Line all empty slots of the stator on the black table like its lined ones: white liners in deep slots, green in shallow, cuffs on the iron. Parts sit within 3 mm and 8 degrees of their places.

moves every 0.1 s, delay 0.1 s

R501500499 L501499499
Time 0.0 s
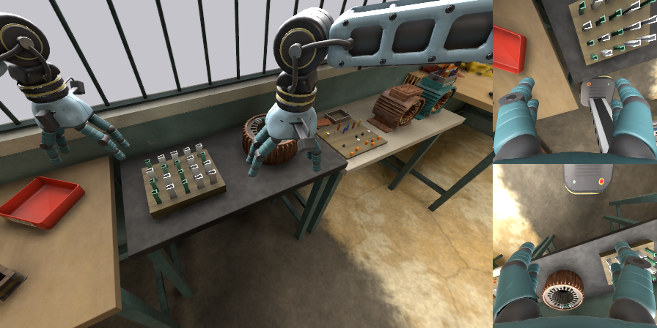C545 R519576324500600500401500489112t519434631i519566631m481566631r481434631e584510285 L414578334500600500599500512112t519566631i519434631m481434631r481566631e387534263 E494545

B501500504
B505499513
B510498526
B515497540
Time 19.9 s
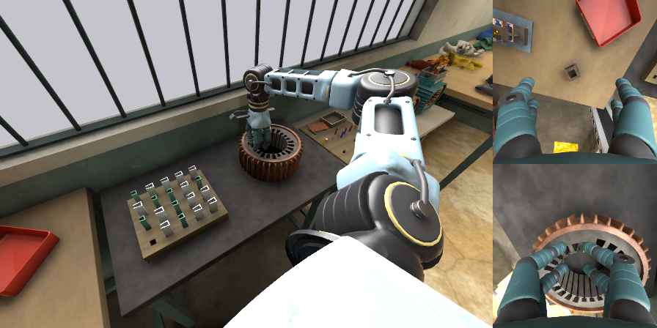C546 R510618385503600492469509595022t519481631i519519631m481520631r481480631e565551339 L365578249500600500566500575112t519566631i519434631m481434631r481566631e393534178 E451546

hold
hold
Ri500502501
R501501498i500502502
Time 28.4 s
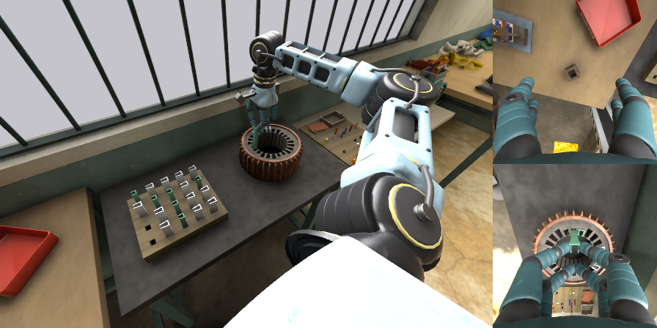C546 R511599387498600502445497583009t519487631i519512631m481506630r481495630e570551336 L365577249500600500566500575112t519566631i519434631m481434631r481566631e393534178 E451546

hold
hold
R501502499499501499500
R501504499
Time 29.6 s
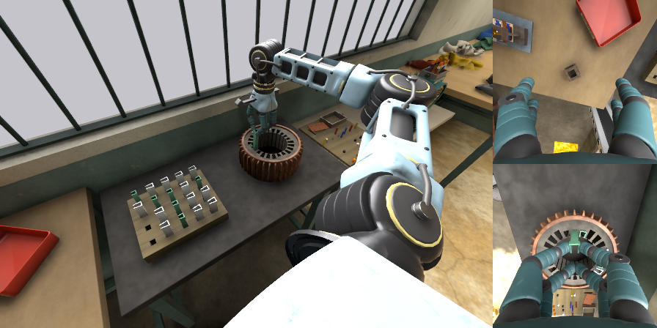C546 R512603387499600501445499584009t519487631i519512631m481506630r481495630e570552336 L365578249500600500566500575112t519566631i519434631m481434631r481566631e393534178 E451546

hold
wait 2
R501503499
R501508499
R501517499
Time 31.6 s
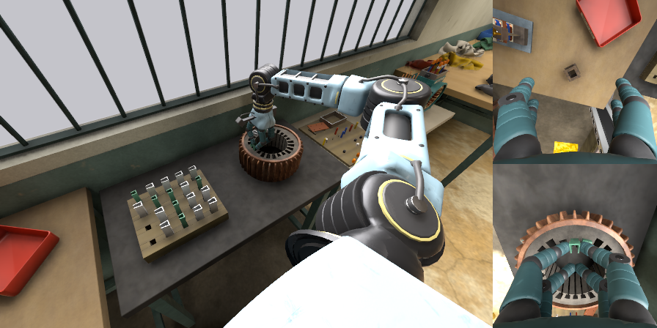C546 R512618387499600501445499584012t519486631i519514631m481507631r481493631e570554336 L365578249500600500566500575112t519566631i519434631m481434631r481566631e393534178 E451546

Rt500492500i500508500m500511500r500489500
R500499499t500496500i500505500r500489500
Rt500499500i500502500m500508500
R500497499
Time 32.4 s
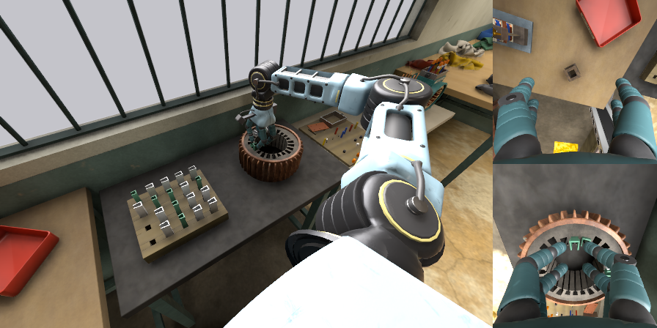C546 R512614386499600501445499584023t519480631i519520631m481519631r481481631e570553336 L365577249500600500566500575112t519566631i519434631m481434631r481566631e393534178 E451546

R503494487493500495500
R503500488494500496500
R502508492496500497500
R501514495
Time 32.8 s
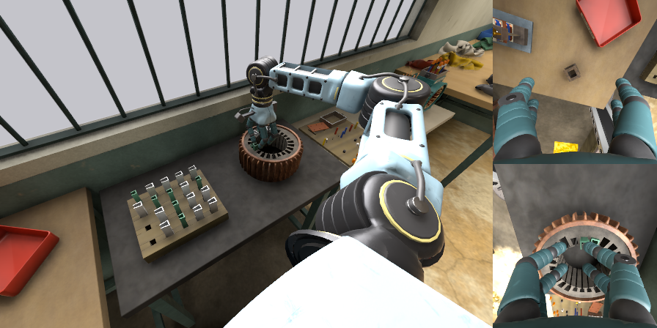C546 R513613382504600493445508583023t519480631i519520631m481520631r481481631e569553336 L365578249500600500566500575112t519566631i519434631m481434631r481566631e393534178 E451546

R501517497
R501516498
R501512499
R501507499i500501501
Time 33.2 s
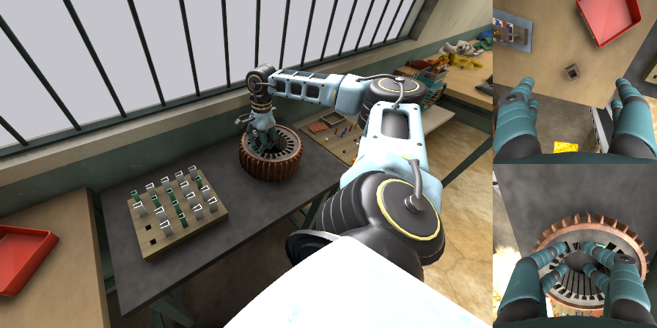C546 R513617382505600493445509583022t519480631i519519630m481520631r481481631e569553337 L365578249500600500566500575112t519566631i519434631m481434631r481566631e393534178 E451546

hold
hold
R501490499i500502501
R500481498500502500500i500502502
R497476496500507499500i500501501
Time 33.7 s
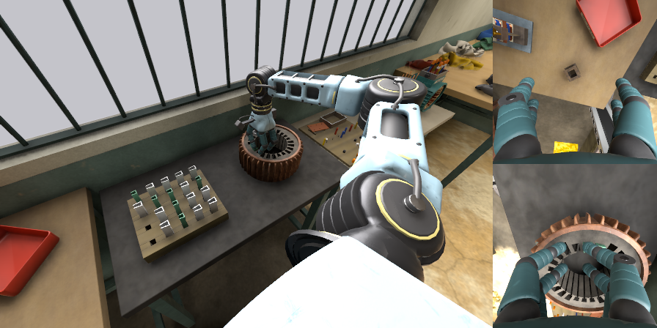C546 R513618382505600493445509583022t519480631i519519631m481520631r481481631e569554337 L365578249500600500566500575112t519566631i519434631m481434631r481566631e393534178 E451546

R493479492501514499500
R487486486501523498500
R480492480502532498500i500499499
R471497474503541498500
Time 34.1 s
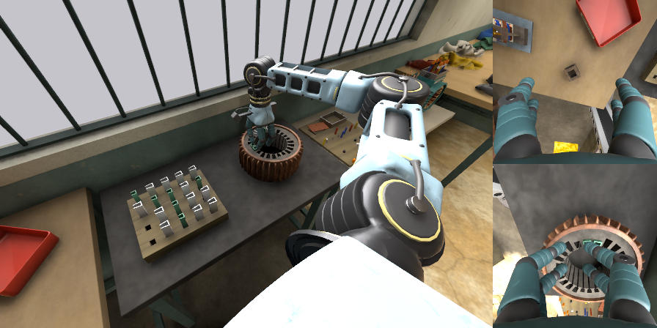C546 R511611380505600493457508590024t519480631i519520632m481520631r481481631e569553337 L365577249500600500566500575112t519566631i519434631m481434631r481566631e393534178 E451546

R463499468503548498500
R454499462503553498500e479492509
R447499458503555498500
R441498456503556498500
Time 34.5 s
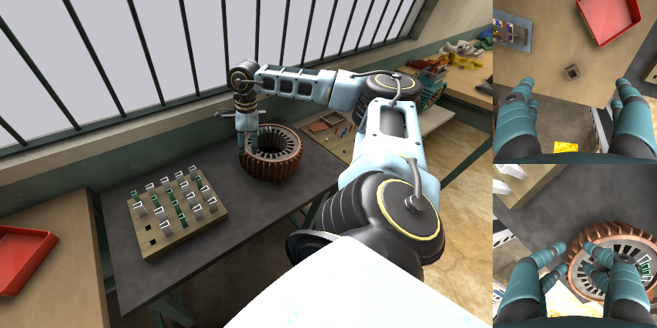C546 R499610370504600494507506600023t519480631i519519631m481520631r481481631e565552338 L365577249500600500566500575112t519566631i519434631m481434631r481566631e393534178 E451546

R438499456503556499500
R436499456503557499500
R435500457503557499500e445487510
R434500457503557500500e440488507
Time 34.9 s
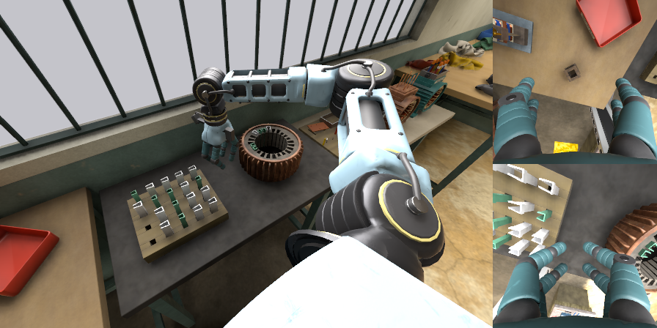C546 R479610356504600496566501575023t519480631i519519631m481520631r481481631e552548343 L365577249500600500566500575112t519566631i519434631m481434631r481566631e393534178 E451546

R433500459503556500500e436487502
R433500460502556500500
R432499462502557501500
R433499464502557501500
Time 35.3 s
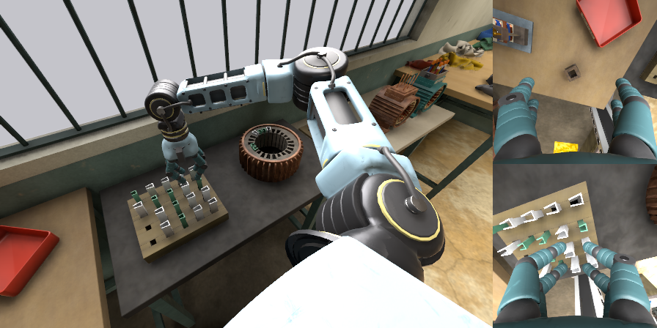C546 R457611343503600497598498520023t519480631i519519631m481520631r481481631e531544344 L365578249500600500566500575112t519566631i519434631m481434631r481566631e393534178 E451546

R435499466502556501500
R440500471502555501500
R447500476502552501500
R457501482502546501500
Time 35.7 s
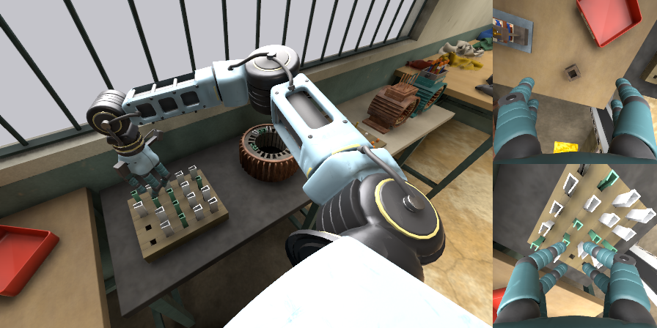C546 R435610332502600498590498457023t519480631i519519631m481520631r481481631e510543339 L366578249500600500566500575112t519566631i519434631m481434631r481566631e394534178 E451546

R467502486502537502500
R477510491501527502500
R485519494501518502500
R493529497500510501500e487511493
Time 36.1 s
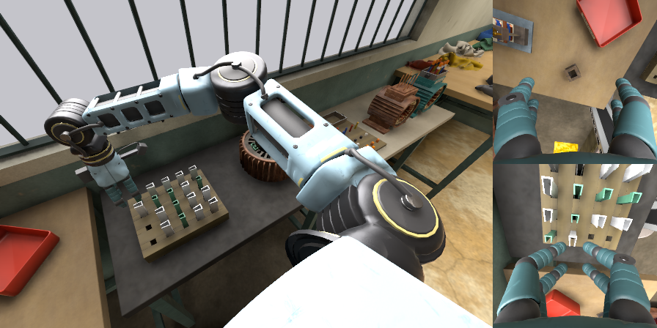C546 R423611326501600500561499421023t519480631i519519631m481520631r481481631e498544333 L366578249500600500566500575112t519566631i519434631m481434631r481566631e394534178 E451546

R498534499e492514496
R500530500
R501523500
R501513500
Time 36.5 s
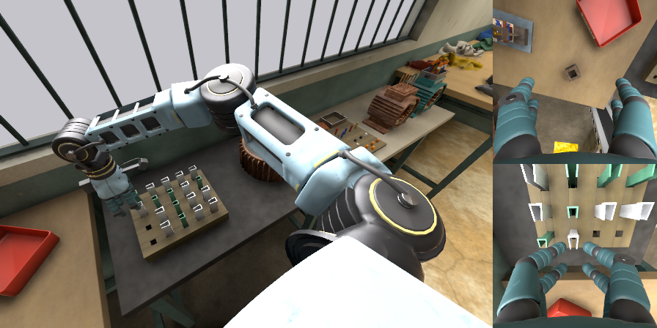C546 R420622326500600500554499416023t519480631i519519631m481520631r481481631e495548331 L366578249500600500566500575112t519566631i519434631m481434631r481566631e394534178 E451546

R502506500
hold
hold
hold
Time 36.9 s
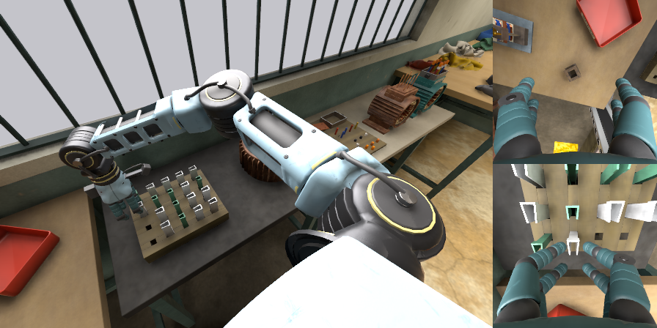C546 R420625326500600500554500416023t519480631i519519631m481520631r481481631e494550331 L366578249500600500566500575112t519566631i519434631m481434631r481566631e394534178 E451546

hold
hold
R502499501
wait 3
R502500500t500505500i500496500m500496500r500505500
hold
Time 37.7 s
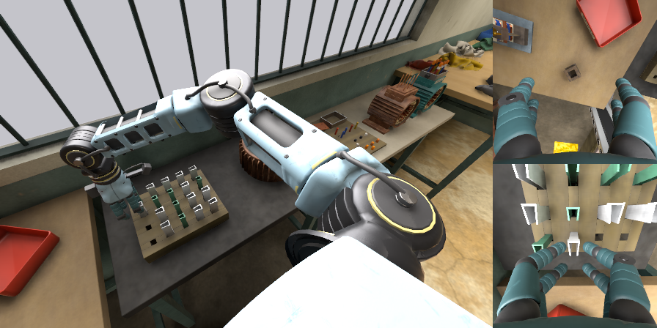C546 R420625326500600500554500416023t519480631i519519631m481520631r481481631e494549331 L366578249500600500566500575112t519566631i519434631m481434631r481566631e394534178 E451546

Rt500505500i500496500m500496500
Rt500505500i500496500m500496500r500505500
Rt500505500i500496500m500496500r500505500
Rt500499500i500501500m500496500
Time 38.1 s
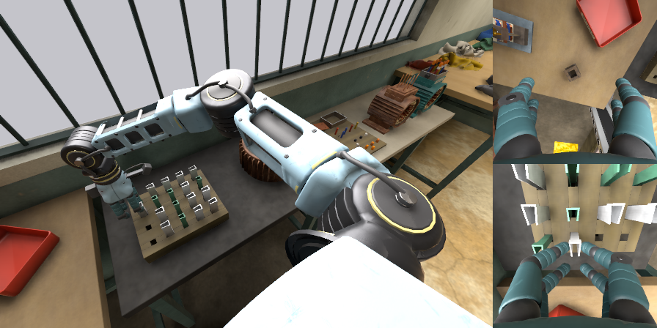C546 R421625326500600500554500416013t519486631i519516631m481515631r481486631e495550331 L366578249500600500566500575112t519566631i519434631m481434631r481566631e394534178 E451546

Rm500496500r500505500
Rm500496500r500505500
Rm500496500r500505500
Rm500496500r500505500
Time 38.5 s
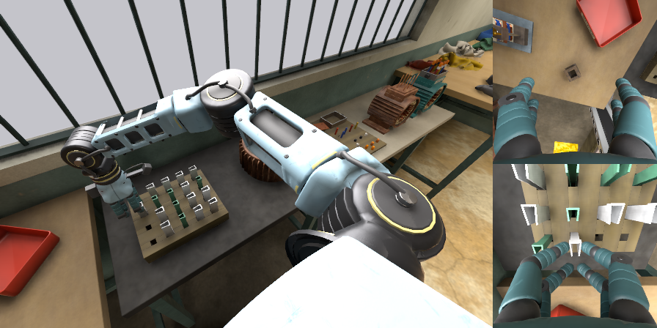C546 R421625326500600500554500416015t519485631i519517631m481511631r481491631e495550331 L366578249500600500566500575112t519566631i519434631m481434631r481566631e394534178 E451546

Rm500496500
Rm500496500
R501499500t500504499i500495499m500495498r500505498
Rt500505500i500495500m500496500r500502500
Rt500503500i500498500
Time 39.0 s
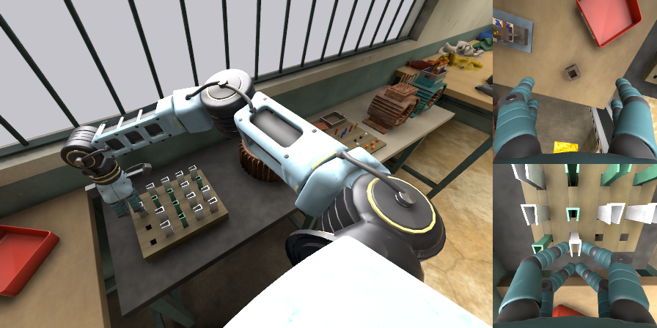C546 R421625326500600500554500416013t519486631i519515631m481507631r481494632e495550331 L366578249500600500566500575112t519566631i519434631m481434631r481566631e394534178 E451546

Rt500503499i500495498m500494497r500507497
Rt500506497i500489495m500488494r500513493
Rt500509496i500485493m500485492r500517491
R502498500i500486494m500485492
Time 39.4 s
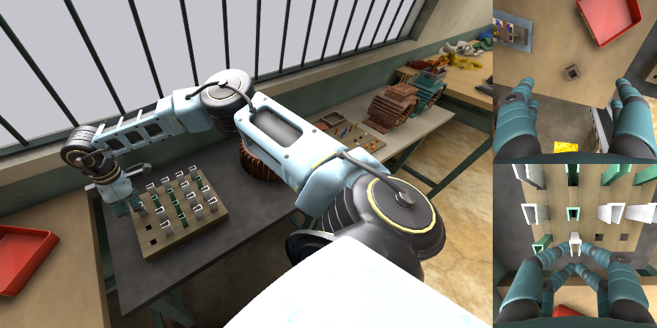C546 R421625326500600500554500416010t519488631i519514631m481506631r481495631e495550331 L366578249500600500566500575112t519566631i519434631m481434631r481566631e394534178 E451546

R502490500t500509496i500486494m500484492r500516492
R501478500
R501458499
R502443499500499500500
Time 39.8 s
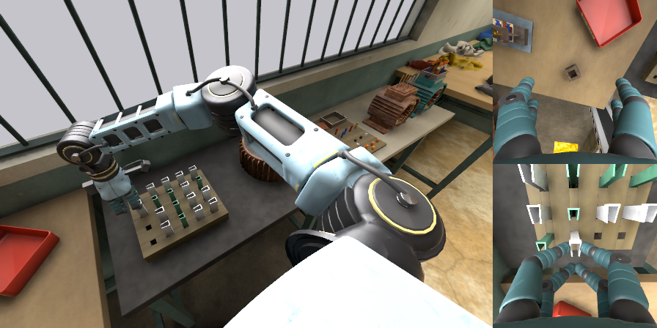C546 R421621326500600500554500416010t519488631i519514630m481506631r481495631e495548332 L366578249500600500566500575112t519566631i519434631m481434631r481566631e394534178 E451546

R504434500500495500500
R507437503500490500500
R515453508500482500500
R524472515500474499500
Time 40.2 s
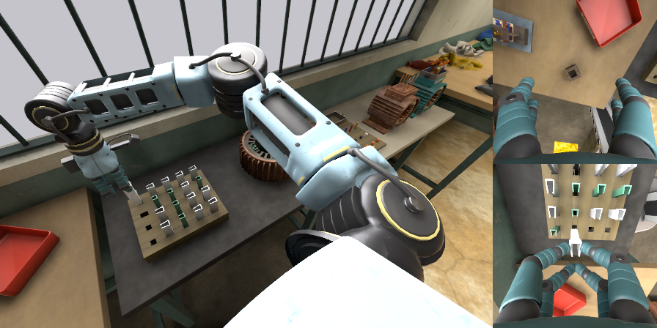C546 R422601327499600500559500420010t519488631i519514630m481506631r481495631e498540332 L366578249500600500566500575112t519566631i519434631m481434631r481566631e394534178 E451546

R538487526500466499500
R550495536500460499500
R562498546500457500500
R571500554500455499500e566505521
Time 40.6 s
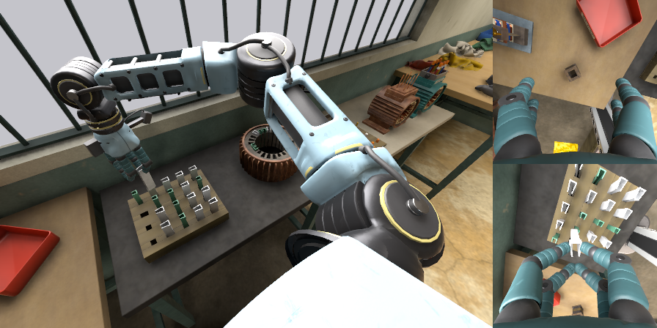C546 R434596335500600500586500449010t519488631i519514630m481506631r481495631e509537337 L366578249500600500566500575112t519566631i519434631m481434631r481566631e394534178 E451546

R577500559500455499500
R579500562500455499500
R579500563500455499500
R580501565500455498500
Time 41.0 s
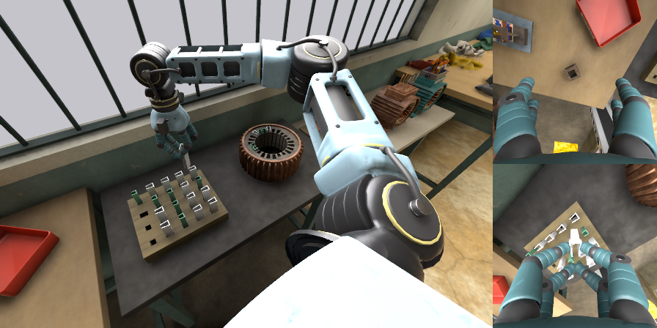C546 R458595355499600500600501498010t519488631i519514630m481506631r481495631e532540344 L365578249500600500566500575112t519566631i519434631m481434631r481566631e393534178 E451546

R580501566501456498500
R579501566501456498500
R577500565501455498500e536508492
R573500563501456499500
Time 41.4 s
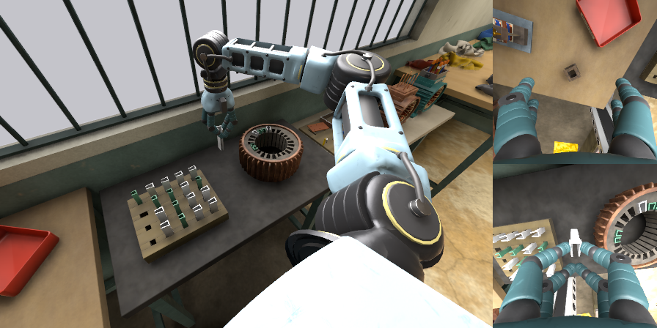C546 R484596377500600500588500548010t519488630i519514630m481506631r481495631e551545343 L365578249500600500566500575112t519566631i519434631m481434631r481566631e393534178 E451546

R564500556501459499500
R554501547501464499500
R540504536502471499500
R528506525502479499500
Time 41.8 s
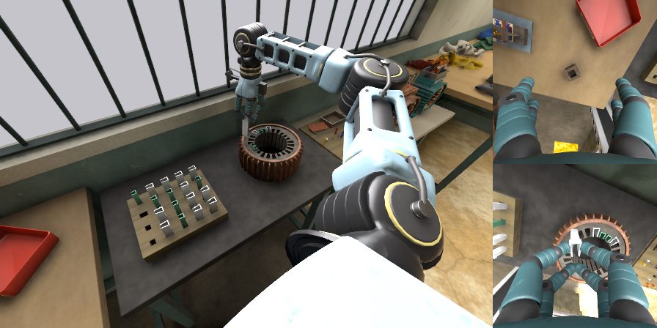C546 R505596395500600500557500582010t519488630i519514630m481506631r481495631e558547341 L365577249500600500566500575112t519566631i519434631m481434631r481566631e393534178 E451546

R516508514502488499500
R508507506
R503505501
hold
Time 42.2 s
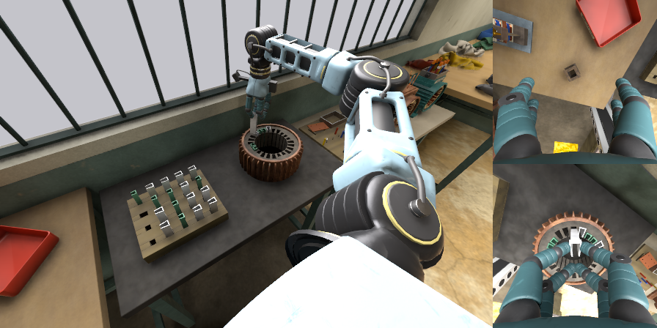C546 R510599400501600502545498590010t519488630i519514630m481506631r481495631e559548341 L365577249500600500566500575112t519566631i519434631m481434631r481566631e393534178 E451546

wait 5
R500499498
hold
hold
R500499498
hold
hold
hold
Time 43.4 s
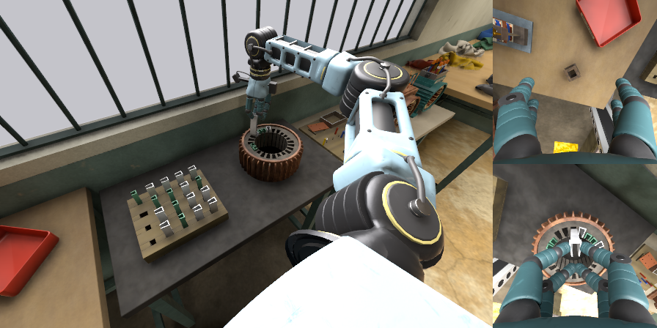C546 R510599400501600502545498589010t519488630i519514630m481506631r481495631e559548341 L365577249500600500566500575112t519566631i519434631m481434631r481566631e393534178 E451546

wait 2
R499502498
R499504497500501499500
R499506497
R500505498
R500505499
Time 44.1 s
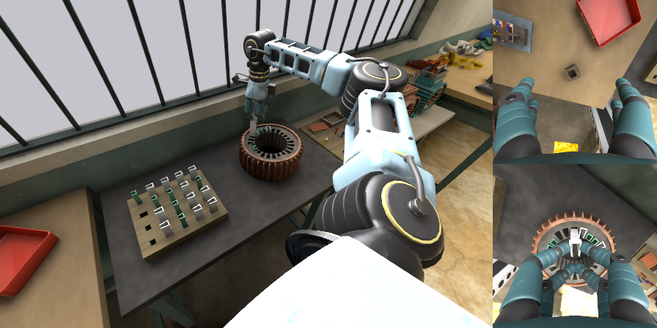C546 R510601400502600502545497589010t519488630i519514630m481506631r481495631e559548341 L365577249500600500566500575112t519566631i519434631m481434631r481566631e393534178 E451546

R500505499
R501505499
R501505498
hold
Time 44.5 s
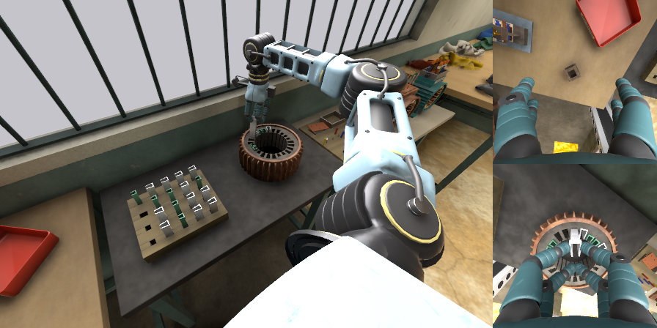C546 R510603400502600502545497589010t519488630i519514630m481506631r481495631e559549341 L365577249500600500566500575112t519566631i519434631m481434631r481566631e393534178 E451546

R500502499
hold
hold
hold
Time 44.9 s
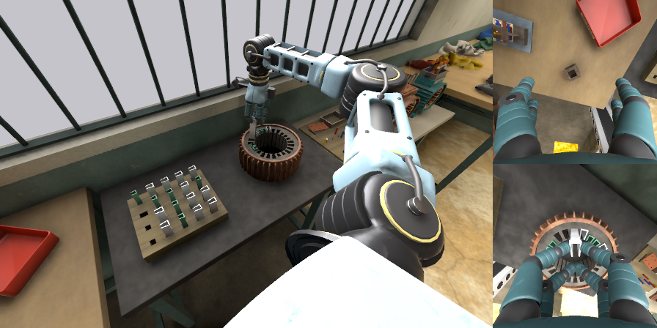C546 R510603400502600502545497589010t519488630i519514630m481506631r481495631e559549341 L365577249500600500566500575112t519566631i519434631m481434631r481566631e393534178 E451546

hold
R501504499
R501508499
R501517498
R501524498
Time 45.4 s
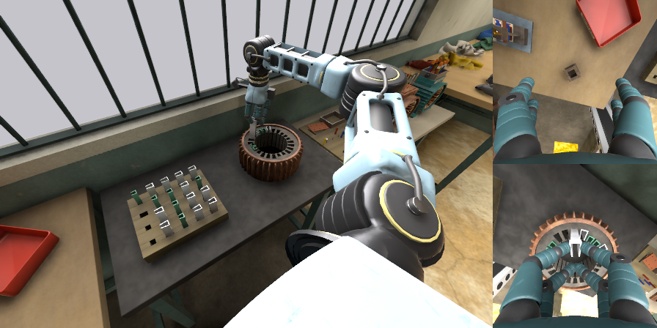C546 R510605400502600502545497589010t519488630i519514630m481506631r481495631e559550341 L365577249500600500566500575112t519566631i519434631m481434631r481566631e393534178 E451546

R501531499
R501532499
R501527499
R501520499
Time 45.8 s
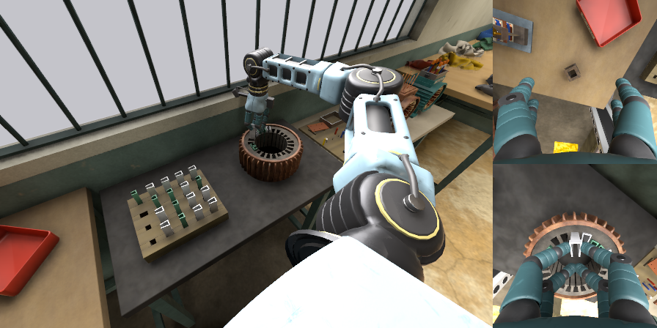C546 R509613400502600503545497589010t519488630i519514630m481506631r481495631e559552341 L365578249500600500566500575112t519566631i519434631m481434631r481566631e393534178 E451546

R501512499
hold
hold
hold
